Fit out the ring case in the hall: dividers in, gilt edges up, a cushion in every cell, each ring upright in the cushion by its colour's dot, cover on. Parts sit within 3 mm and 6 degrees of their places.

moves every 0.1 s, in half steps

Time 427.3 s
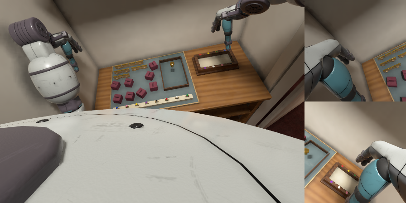C556 R554627411500600500481500598119t521487652i530630654m506630655e617512306 L380617399500600499520499402119t521513652i530370654m506370654e395652308

hold
R496502482502498499500t500503501i500497501m500496500
R491504456503496497500t500507501i500493501m500493500
R487510427505492498500t500510501i500490501m500490500
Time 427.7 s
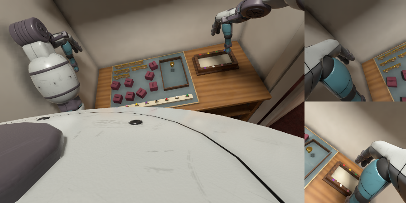C556 R553628406502600501479499598112t521492653i530623655m506625654e619513304 L380618399500600499520499402119t521513652i530370654m506370654e395652308

R482518405508490499500t500510500i500490500m500490500
R480530395508488503500t500510500i500491500m500489500
R478538396507486506500t500510500i500490500m500489500
R474548402504484509500t500511500i500490500m500489500
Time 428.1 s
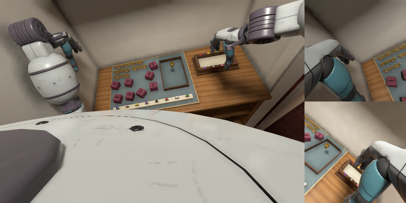C556 R548634384499600508470492595085t521505653i530610655m506611654e635526292 L380617399500600499520499402119t521513652i530370654m506370654e395652308

R472554407503484512500t500511500i500490500m500489500
R469560411504486514500t500511500i500490500m500489500e559606450
R468564414504486514500t500510500i500489500m500489500
R468568418502488514500t500510500i500489500m500489500
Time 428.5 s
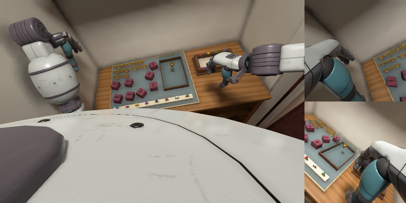C556 R541647366488599511461485591058t521518653i530597655m506597655e647549281 L380617399500600499520499402119t521513652i530370654m506370654e395652308

R466572423501488517500t500509500i500489500m500489500
R463576427501488517500t500509500i500489500m500490500
R463580431503490516500t500509500i500494500m500495500
R461582436503492516500t500504500i500498500m500499500
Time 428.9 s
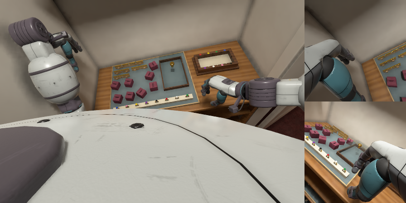C556 R533663350476596512456478587036t521529653i530586655m506586655e652567275 L380617399500600499520499402119t521513652i530370654m506370654e395652308

R460584439503494516500t501508498i500492498m500496499
R459586442502496514500t500500499i500497500m500498500
R457588447504498514500t500502500i500499500m500498500
R455590452506500513500t500510498i500494498m500497499
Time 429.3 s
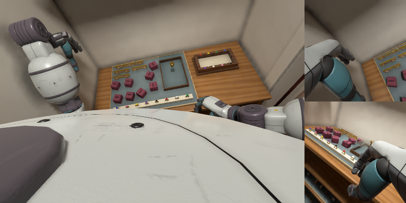C556 R523681339465593514457471586030t522532653i530582655m506584654e652588273 L380617399500600499520499402119t521513652i530370654m506370654e395652308

R454592457506502513500t500498501i500501500m500499500
R452592460506504513500t500498500i500502500
R450594466507508510500t499496502
R448594471508512508500i500502501
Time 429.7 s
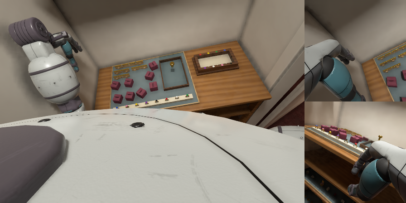C556 R513701331458589520463464586030t521533653i530583654m506583654e647618263 L380617399500600499520499402119t521513652i530370654m506370654e395652308

R445594474510514507500
R442594478511518504500
R442594482512520501500
R442592487512524501500e402626417
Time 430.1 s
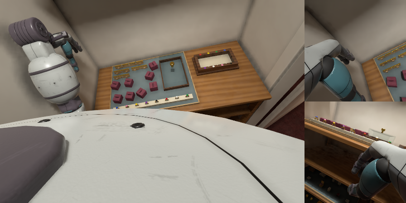C556 R501720328459585532476456586030t521533654i530584655m506583654e632649244 L380617399500600499520499402119t521513652i530370654m506370654e395652308

R442590493513528499500e392614425
R438588499512530497500e377608426
R437586502510532493500e363602428
R444574503510530493500e373582441
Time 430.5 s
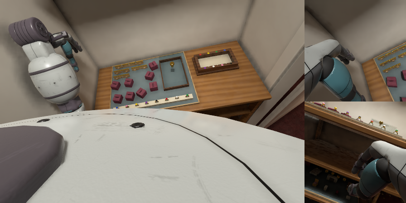C556 R488739328470583547494449586030t521533654i530583655m506583654e606672228 L380617399500600499520499402119t521513652i530370654m506370654e395652308

R458554503508524494500e400558461
R476532504505516496500e436532480
R493514503501508497500
hold
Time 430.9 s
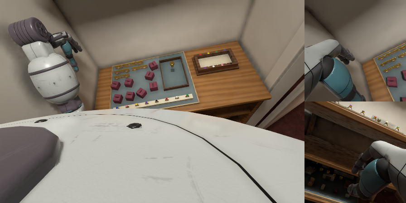C556 R484745329477582552501446584030t521533654i530583655m506583654e591680223 L380617399500600499520499402119t521513652i530370654m506370654e395652308

R502502499
hold
B500499498
B500496492
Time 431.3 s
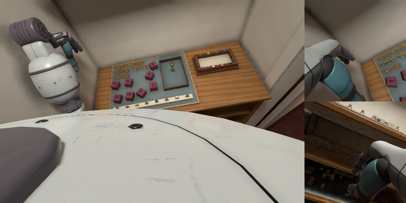C556 R485745329477582552501447585030t521533654i530583655m506583654e591680222 L381617399500600499519499402119t521513652i530370654m506370654e395652308

B499490483
B498485473
B498480464
B497476455
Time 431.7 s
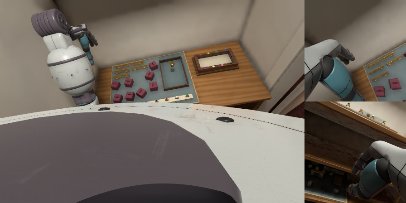C556 R501745329482582554509447584030t521533654i530583655m506583654e597680215 L403617408500600499511499401119t521513652i530370654m506370654e407652315

B496472449
B496469443
B496466438
B495464434
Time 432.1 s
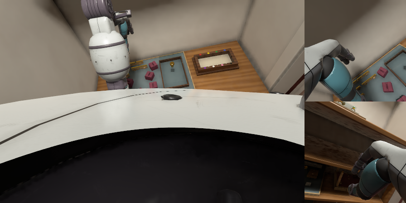C556 R533745326491582556523447582030t521533654i530583655m506583654e608680198 L451618421500600499493499400119t521513652i530370654m506370654e437652328

B494463432
B494463431
B494463431
B495463433
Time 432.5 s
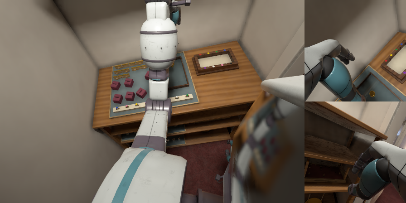C556 R570745314503582557539447575030t521533654i530583655m506583654e617680174 L508617424500600499473499404119t521513652i530370654m506370654e476652336

B495465436
B496468440
B496471446
B497474452
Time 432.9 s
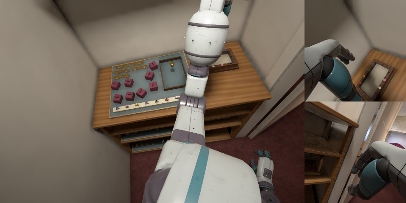C556 R598745299512582556551447567030t521533654i530583655m506583654e620680152 L556617417499600499457499410119t521513652i530370654m506370654e510652336

B497478460
B498482468
B499487477
B499493486
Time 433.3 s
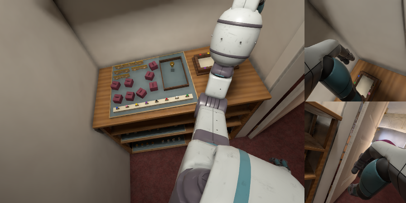C556 R612745289517582554557447563030t521533654i530583655m506583654e621680139 L580617411499600499449499414119t521513652i530370654m506370654e530652334

hold
hold
hold
hold
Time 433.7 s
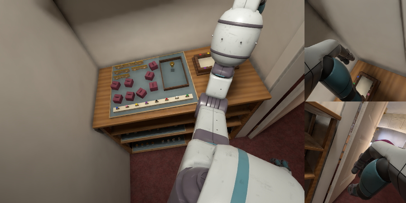C556 R611745289518582554557447562030t521533654i530583655m506583654e620680138 L580617411500600499449499414119t521513652i530370654m506370654e531652333

hold
hold
hold
hold
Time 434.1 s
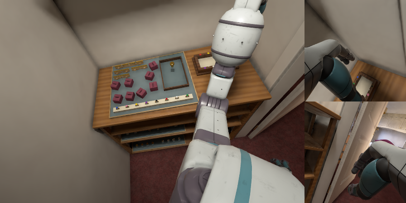C556 R612745289518582554557447562030t521533654i530583655m506583654e620680138 L581617411499600499449499414119t521513652i530370654m506370654e531652333

L475508507500498500500t500498501i500502501m500502500e456504509
L447516513500494500500t500495501i500506501m500506500e428510510
L416524522502490499500t500492501i500508501m500509500
L402528526501490497500t500490501i500509500m500510500
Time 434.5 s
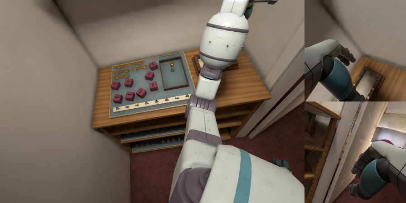C556 R612745289518582554557447562030t521533654i530583655m506583654e620680138 L568621414500600500454500411108t522507653i530378655m506377654e520654334

L398530526502488499500t500489500i500509500m500511500
L398530526502488499500t500489500i500510500m500511500
L398530526502488499500t500490500i500510500m500511500
L396530527503488501500t500490500i500511500m500511500
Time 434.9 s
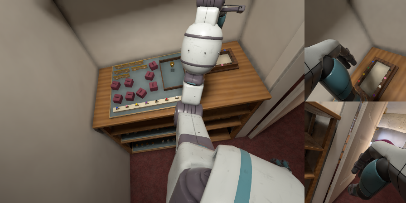C556 R612745289518582554557447562030t521533654i530583655m506583654e621680138 L546627420501600501461502408081t522493653i530391655m506391654e507659331

L396532527503488501500t500489500i500511500m500511500
L398530528502488499500t500490500i500511500m500511500
L398530528502488499500t500491500i500511500m500510500
L398530526503488501500t500491500i500511500m500511500e453512484
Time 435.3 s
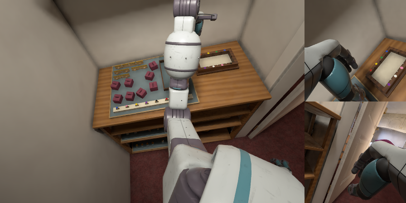C556 R612745289518582554557447562030t521533654i530583655m506583654e620680138 L524634426501600503470503405055t522481653i530406655m506405654e494662328

L396530527501488502500t500491500i500511500m500511500
L398530526503488501500t500491500i500510500m500511500
L396530527503488501500t500490500m500505500
L398532526503488501500t500490500i500506500m500505500
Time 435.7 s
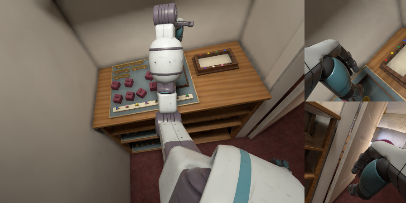C556 R612745289518582554557447562030t521533654i530583655m506583654e620680138 L502640431500600504478504403032t522469654i530417655m506416655e484664324

L398530528503488501500t500497499i500505499
L398530528502488499500t501486496i500513497m500508498
L398530526503488501500t500499500i500501500m500502500e466500489
L398530526503488501500t500495499i500502499m500502499
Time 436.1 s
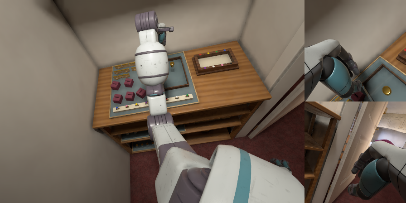C556 R612745289518582554557447562030t521533654i530583655m506583654e621680138 L481647437500600505486505401018t522461652i530424654m506422654e476664322

L398530526503488501500t501486496i500507497m500505498
L396530527503488501500t499502501i500497501m500499501
L398530526504488500500
L398530526504488500500t499510503
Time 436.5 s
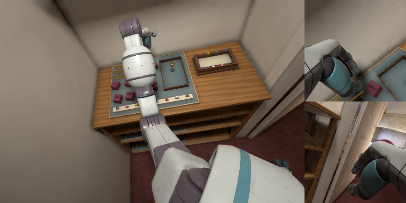C556 R612745289518582554557447562030t521533654i530583655m506583654e620680138 L458653443500600507495507400019t521461653i530422654m506421655e468662321

L398530526503488501500
L398530528503488501500i500499500m500499500
L401534529503488501500e477484503
L403540528503488501500
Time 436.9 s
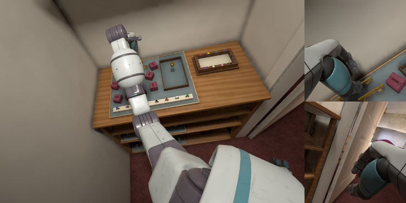C556 R612745289518582554557447562030t521533654i530583655m506583654e620680138 L437660449500600507503507400023t521463653i530421655m506420655e461659321

L410552529504488500500
L416564528504488500500
L433576527503490501500
L452580526
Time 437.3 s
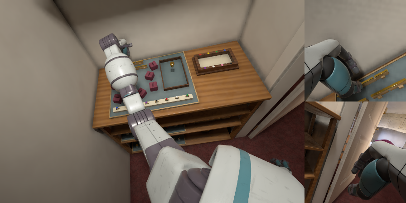C556 R612745289518582554557447562030t521533654i530583655m506583654e620680138 L420674454500600508511508401023t521463653i530420655m506420655e457655322

L474572520
L490554513
L501528506
hold
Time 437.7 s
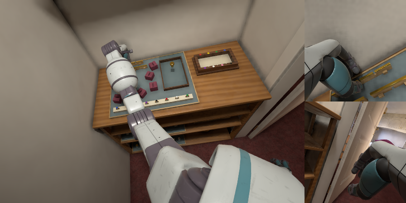C556 R612745289518582554557447562030t521533654i530583655m506583654e620680138 L418684457500600509511509401023t521463653i530420655m506420655e457655323

L500498500
hold
L501504502t500498500i500502500m500502500
L506520508501500502500t500495500i500505500m500506500
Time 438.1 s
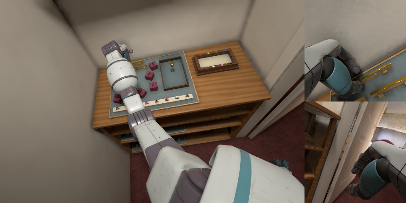C556 R612745289518582554557447562030t521533654i530583655m506583654e620680138 L418684457499600509511509401021t521463653i530422655m506421655e457655322

L508536514t500495500i500505500
L507542510t500495500i500505500m500506500
L502534504t500496500i500505500m500506500
L500522500t500496500i500505500m500505500
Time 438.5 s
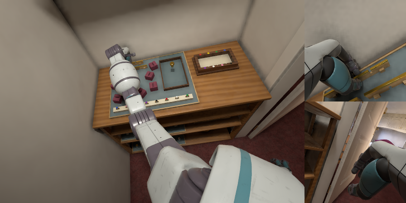C556 R612745289518582554557447562030t521533654i530583655m506583654e620680138 L419692459499600509511510401007t522456653i530428655m506429655e458655323

L500508500t500496500i500506500m500506500
Lt500496500i500506500m500505500
Lt500499500i500502500m500501500
Lt501491497i500505497m500503497
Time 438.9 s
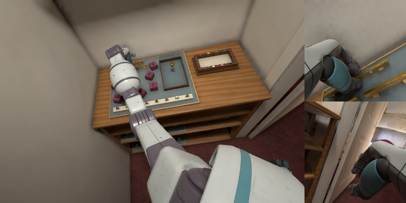C556 R612745289518582554557447562030t521533654i530583655m506583654e620680138 L419692459499600510510510401002t522455654i530432655m506432656e458656323

Lt502482493i500510495m500506496
Lt502477491i499514494m501508496
L502496499m501508496
L504476498m501509496
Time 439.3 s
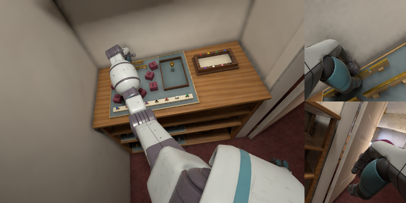C556 R612745289518582554557447562030t521533654i530583655m506583654e620680138 L419691459499600510510510401000t521452653i529433654m506432654e458656322

L513454499e508500503
L537436494i500514494e517506503
L564432491e526514499
L581434490500502500500
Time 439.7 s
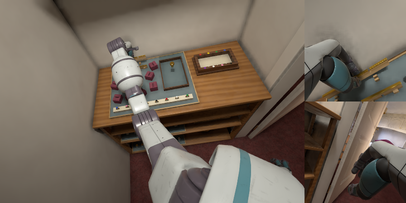C556 R612745289518582554557447562030t521533654i530583655m506583654e620680138 L429678457499599510511510401000t522453653i529433654m506433654e461657323

L590442491
L598456489
L603468489498500501500
L607480490
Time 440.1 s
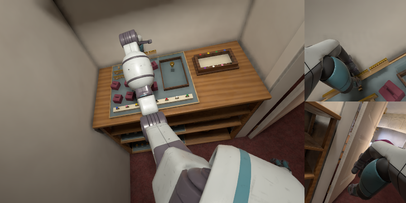C556 R612745289518582554557447562030t521533654i530583655m506583654e620680138 L449670455498599510510510401000t522453653i529433654m506433654e469662322

L609486489498502501500
L608492487e557522494
L608498487
L609500489
